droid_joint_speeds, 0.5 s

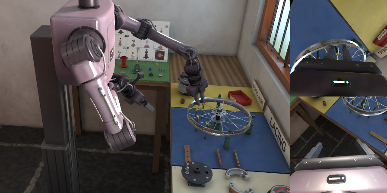R joints 26 12 -105 113 51 -70 16, 259 158 171, 49 44 -75, 67 -74 0, 110. L joints 46 54 -64 81 -55 -32 -132, 554 343 96, 32 8 -95, 74 61 30, 24. Torso joints 918. Base. Camera 314 -1125 952, -3 87 -50, 100 6 4

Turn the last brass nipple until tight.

[0.00, 0.00, -0.01, 0.00, 0.01, 0.00, 0.00, 0.00, 0.01, 0.15, 0.07, 0.27, -0.17, -0.01, 0.18, 0.78, 0.000, 0.000, 0.000, 0.000]
